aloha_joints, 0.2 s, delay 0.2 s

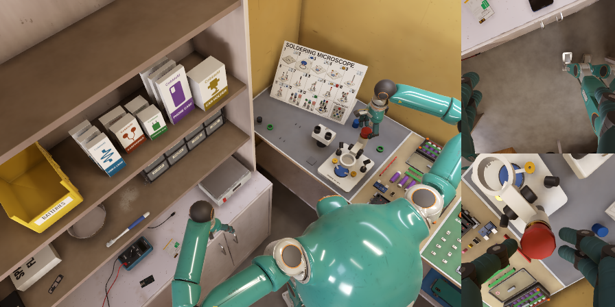R joints 95 86 -71 109 -73 93 -124, 420 -318 223, 0 1 -100, 98 -19 0, 46, tips 0 -32 146, 12 31 147, -12 31 147. L joints 116 131 -97 138 -73 93 -61, 223 421 204, 0 0 -100, 0 -100 0, 126, tips 0 75 145, 12 -74 147, -12 -74 147. Torso joints 478. Base. Camera -198 390 1350, 54 -11 -84, -33 -94 -9
[2.021, 2.281, -1.689, 2.403, -1.271, 1.618, -1.059, 1.00, 0.000, 0.075, 0.145, 0.012, -0.074, 0.147, -0.012, -0.074, 0.147, 1.652, 1.508, -1.231, 1.895, -1.281, 1.622, -2.172, 0.37, 0.000, -0.032, 0.146, 0.012, 0.031, 0.147, -0.012, 0.031, 0.147, 0.478, 0.000, 0.000, 0.000]

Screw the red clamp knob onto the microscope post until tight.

[2.024, 2.285, -1.684, 2.404, -1.268, 1.622, -1.060, 1.00, 0.000, 0.075, 0.145, 0.012, -0.074, 0.147, -0.012, -0.074, 0.147, 1.643, 1.508, -1.213, 1.897, -1.282, 1.630, -2.889, 0.37, 0.000, -0.032, 0.146, 0.012, 0.032, 0.147, -0.012, 0.031, 0.147, 0.477, 0.000, 0.000, 0.000]
